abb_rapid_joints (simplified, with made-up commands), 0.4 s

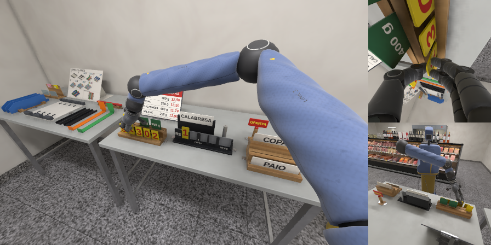R joints 108 0 -108 89 -47 -12 22, 852 355 948, 48 42 -77, -85 45 -28, 1, tips 0 -12 176, 15 11 178, -15 11 178. Torso joints 576. Base. Head 2 32. Camera 147 2 1414, 85 3 -53, 4 -100 0
MoveAbsJ [107.8,0.2,-107.5,88.8,-46.7,-12.0,22.5], v10, fine, tool0;
g_MoveTo 0.6;
Set_thumb [0.0,-12.3,176.1];
Set_index [15.2,10.9,177.7];
Set_middle [-15.2,10.7,177.8];
Set_torso [576.4];
Set_base [0.0,0.0,0.0];
Set_head [2.1,31.8];

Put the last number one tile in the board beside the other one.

MoveAbsJ [112.3,1.8,-104.3,90.7,-49.5,-7.0,24.0], v200, fine, tool0;
g_MoveTo 0.3;
Set_thumb [0.0,-2.3,171.7];
Set_index [15.2,3.3,174.4];
Set_middle [-15.2,1.1,174.0];
